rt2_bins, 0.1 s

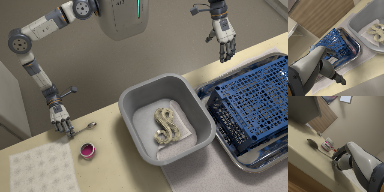R 390 -428 20, 73 -6 -68, 68 14 72, 0, tips 15 40 124, 23 53 125, 6 52 125, -10 40 63, -21 39 57. L 401 262 241, 0 0 -100, -100 0 0, 96, tips 15 12 123, 21 -106 124, 4 -106 125, -13 -107 122, -28 -104 102. Camera 859 -278 997, -45 20 -87, 43 90 -1

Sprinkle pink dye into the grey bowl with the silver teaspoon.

0 128 128 129 128 128 128 255 128 128 128 128 128 128 128 128 128 128 128 128 128 128 127 128 128 128 128 128 128 0 128 128 128 128 128 128 128 128 128 128 128 128 128 128 128
